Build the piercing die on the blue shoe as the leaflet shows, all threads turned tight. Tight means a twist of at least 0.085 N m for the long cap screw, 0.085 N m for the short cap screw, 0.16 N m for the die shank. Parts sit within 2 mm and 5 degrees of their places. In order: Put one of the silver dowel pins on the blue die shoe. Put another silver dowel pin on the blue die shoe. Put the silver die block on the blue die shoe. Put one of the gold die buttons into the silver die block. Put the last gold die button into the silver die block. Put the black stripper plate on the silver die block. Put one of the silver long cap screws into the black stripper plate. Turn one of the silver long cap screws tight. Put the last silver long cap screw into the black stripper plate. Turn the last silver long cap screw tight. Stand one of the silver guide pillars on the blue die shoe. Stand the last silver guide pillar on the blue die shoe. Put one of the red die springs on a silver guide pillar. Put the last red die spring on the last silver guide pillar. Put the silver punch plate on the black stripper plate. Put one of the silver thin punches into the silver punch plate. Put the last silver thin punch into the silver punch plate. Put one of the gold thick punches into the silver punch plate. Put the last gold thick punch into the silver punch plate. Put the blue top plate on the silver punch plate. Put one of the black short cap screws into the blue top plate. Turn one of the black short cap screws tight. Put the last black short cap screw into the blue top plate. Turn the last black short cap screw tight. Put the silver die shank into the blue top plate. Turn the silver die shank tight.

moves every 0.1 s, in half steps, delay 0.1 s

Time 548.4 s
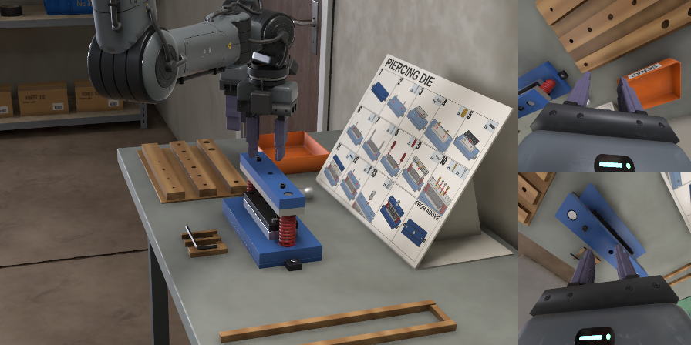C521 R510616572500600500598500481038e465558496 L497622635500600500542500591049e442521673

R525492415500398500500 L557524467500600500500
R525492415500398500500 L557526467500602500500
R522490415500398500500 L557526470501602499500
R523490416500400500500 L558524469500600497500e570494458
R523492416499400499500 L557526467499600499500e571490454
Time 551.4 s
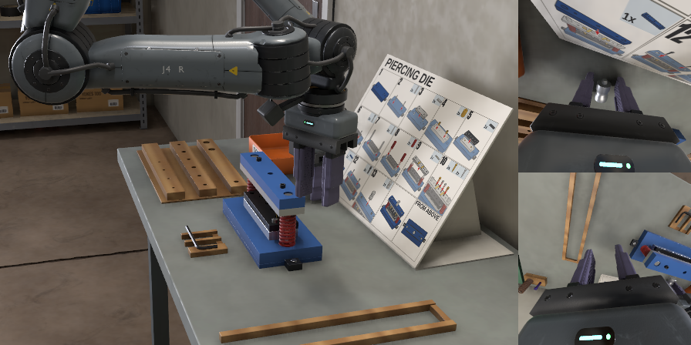C521 R527609510500600500427500568038e441556495 L532651614500600500547500412039e483527630

hold
L501500501500500500461
hold
hold
hold
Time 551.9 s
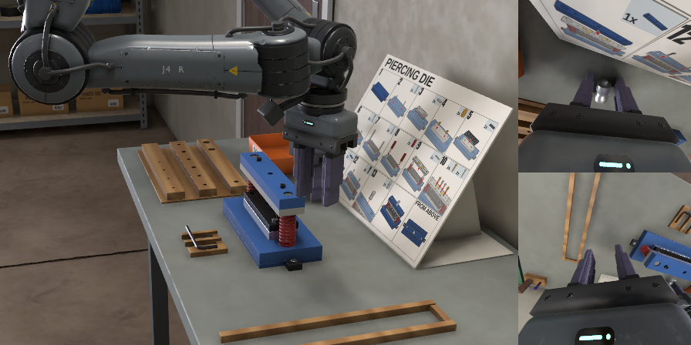C521 R527609510500600500427500568038e441556495 L532651615500600500547500412031e483527630

hold
hold
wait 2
L500480500
L497460497500496500500
L490440493499482501500
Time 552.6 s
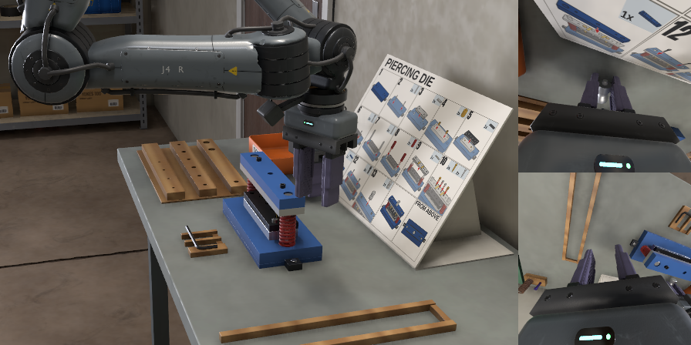C521 R527609510500600500427500568038e441556495 L532648614500600500547500412024e483527632

L479426484495464507500
L465414470491438511500
L452410460485416514500e463484569
R500500500 L447418454477414516500
L446432449470420517500
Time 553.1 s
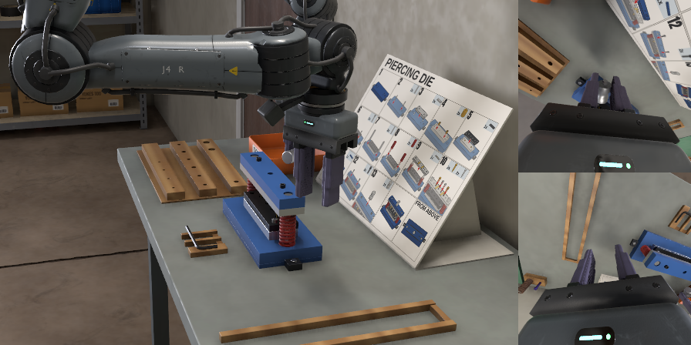C521 R527609510500600500427500568038e441556495 L524626607495599490585499448024e477520650

L443450444458430517500
L440466438449440512500
L442476437442446505500
L445480437436450499500
L446482438435452492500
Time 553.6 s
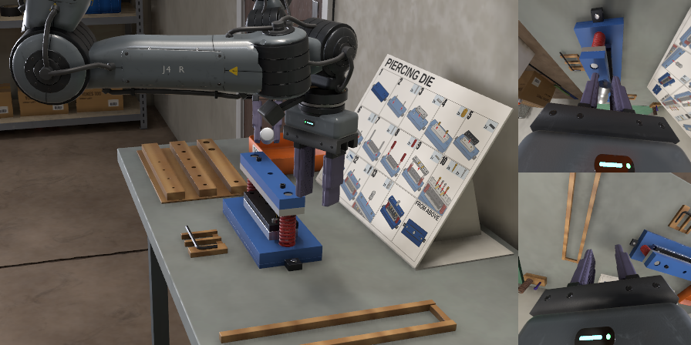C521 R527609510500600500427499568038e441556495 L508615592503585447600499505024e454525665

R499500501 L449480441437452487500
R488498514 L450478443439452480500
R477496532 L451476447440450476500
R461494552 L450476451443450471500
R449492569 L452478457446452465500
